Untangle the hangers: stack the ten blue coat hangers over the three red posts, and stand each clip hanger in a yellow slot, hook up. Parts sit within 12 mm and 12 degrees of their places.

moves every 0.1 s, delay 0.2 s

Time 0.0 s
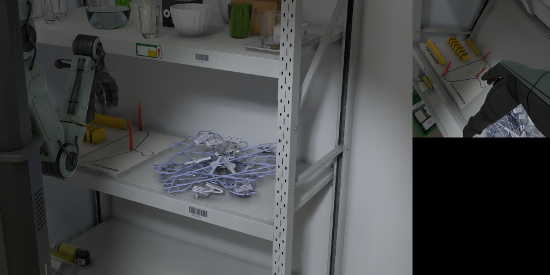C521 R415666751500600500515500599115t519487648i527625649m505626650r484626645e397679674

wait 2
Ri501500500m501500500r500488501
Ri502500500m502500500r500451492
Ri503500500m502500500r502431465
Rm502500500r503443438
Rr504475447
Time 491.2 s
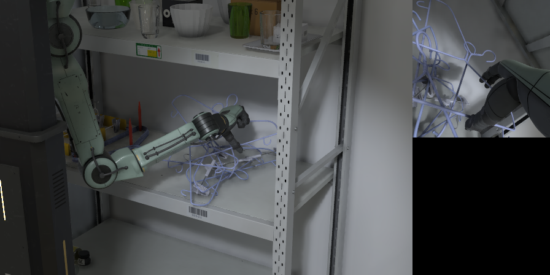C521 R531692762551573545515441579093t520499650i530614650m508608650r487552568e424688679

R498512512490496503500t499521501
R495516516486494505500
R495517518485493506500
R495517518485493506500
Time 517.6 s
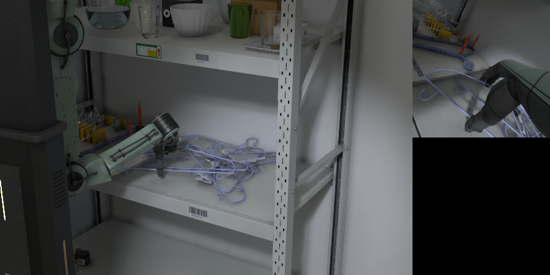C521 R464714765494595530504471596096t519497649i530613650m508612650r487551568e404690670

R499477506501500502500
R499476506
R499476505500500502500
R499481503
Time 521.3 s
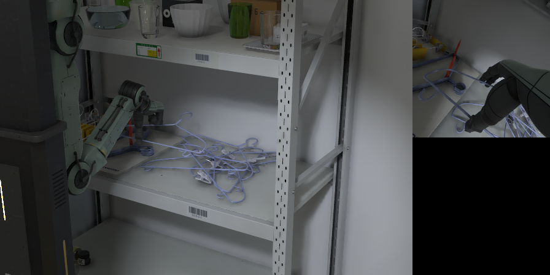C521 R449695781500597526544477587096t519497649i530613650m508612650r487551568e405690672

R478492520498517500500
R478492521498518501500
R475491524498520501500
R473490526497522501500
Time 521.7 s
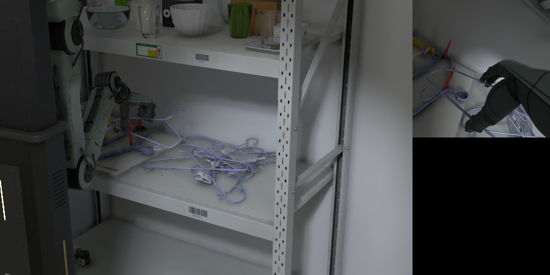C521 R439691790506597522565479573096t519497649i530613650m508612650r487551568e407689683

R475491530498523502500t502522502
R480494535499525503500
R488498539501526504500
R496501541503525505500
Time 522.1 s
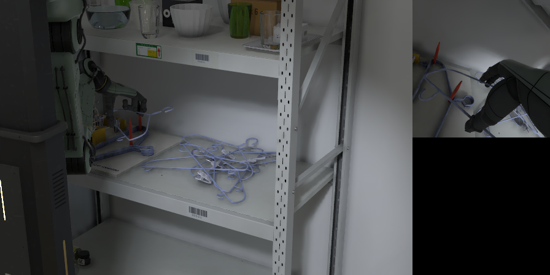C521 R428688802510598517587483546096t519497649i530613650m508612650r487551568e402684706

R500503539503523506500
R501503537503521506500
R501503535504520505500
R500503532503519504500
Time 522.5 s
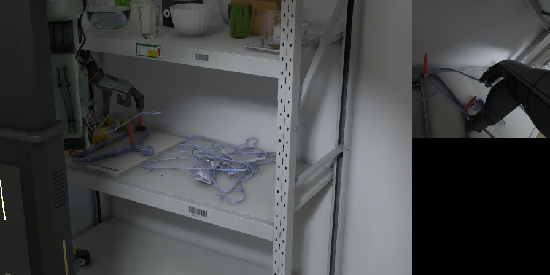C521 R426688820509598517599489509096t520497649i530613650m508612650r487551568e399672729

R500502529503517504500t500522501
R500502528503516504500
R501502523503514504500
R500501516502510503500
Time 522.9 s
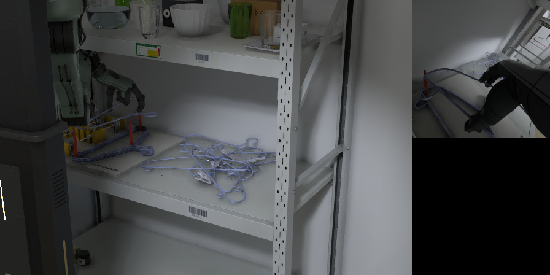C521 R426690834508598519598496480096t520497649i530613650m508612650r487551568e398658745

R500500508501505501500
R500499503
hold
hold
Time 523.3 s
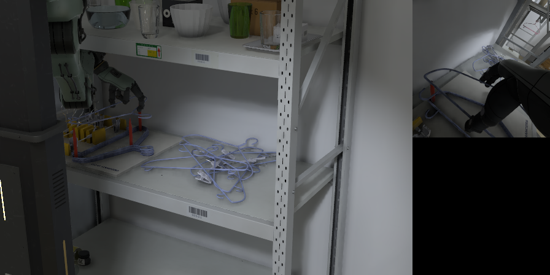C521 R427691840508598520594499467096t520497649i530613650m508612650r487551568e398652751

R500504500
R500510501
R500518501
R500526500
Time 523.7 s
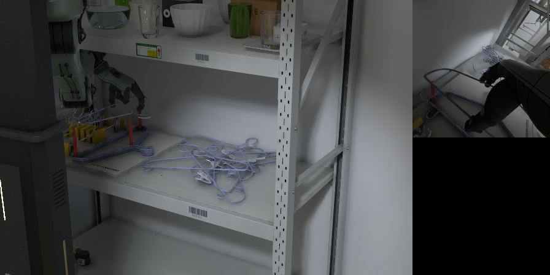C521 R427692840508598520594499467096t520497649i530613650m508612650r487551568e399652750

R500532500500499499500
R500534500499499498500
R500536500498500497500
R499536500498500497500
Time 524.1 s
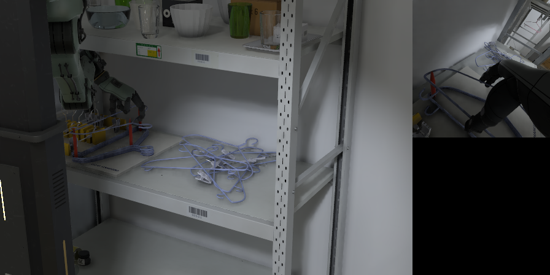C521 R427704841509598519595498468096t519497649i530613650m508612650r487551568e398653750

R499526500499500498500
R500513500500500499500
R500504500
hold
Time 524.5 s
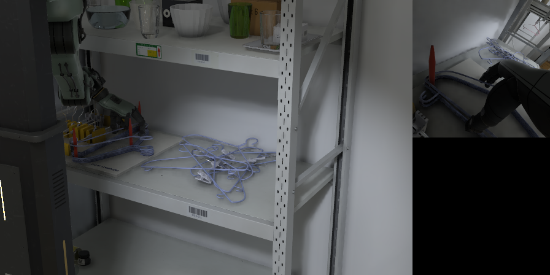C521 R427717841513598517594493468095t518498649i530613650m508611650r487551568e397650752

hold
hold
Rt501516502i499491501m500493500
R500500500t500505501i500497500m500498500
Rt500499500i500501500m500501500
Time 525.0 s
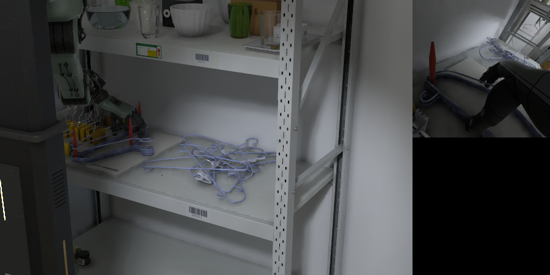C521 R427718840513598517595493468096t518497649i530613650m508611650r487551568e397650752

hold
Ri500501500
Rt500500501m500501500
Rt500498500i500503500m500503500
Rt501494499i500502501m500509500r500499503
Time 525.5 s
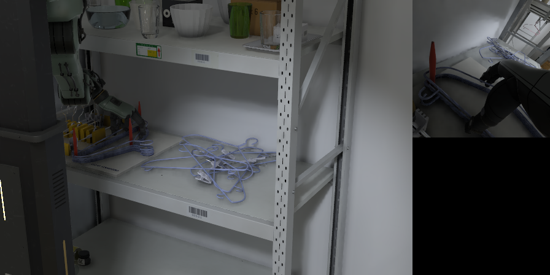C521 R427718841513598517595493468100t518495649i531615650m508613650r487551568e397650752

Rt501493498i500505501m500512500r500498507
Rm500508500r500497508
Ri500506499r500499507
Rr500500505
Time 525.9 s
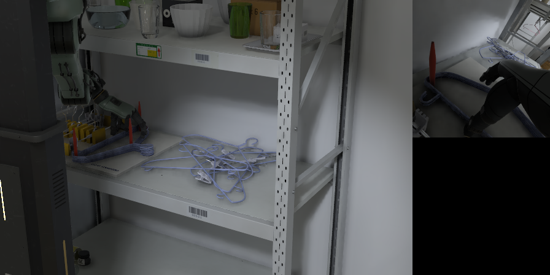C521 R427718841513598517595493468114t519489648i531621650m508624650r487549573e397650752

Rr500500503
hold
hold
hold
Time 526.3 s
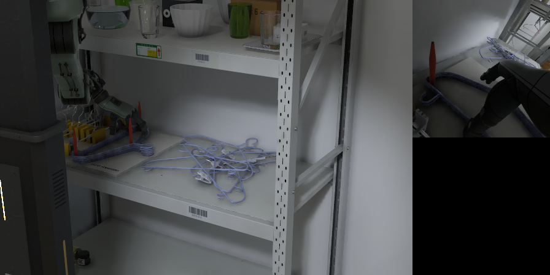C521 R427718841513598517595493468115t519487647i531623650m508625650r487548579e397650752

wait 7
R500496500
R500490500
R500478500
R500470500
R500475500
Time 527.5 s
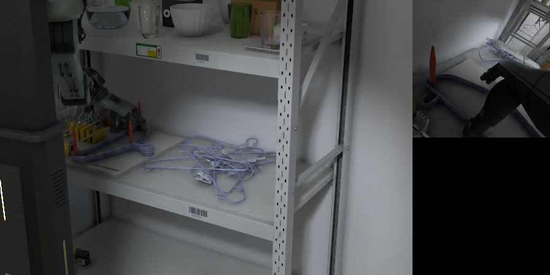C521 R427713841512598517595494468115t519487647i531623650m508625650r487548579e397651751

R500486500
hold
hold
hold
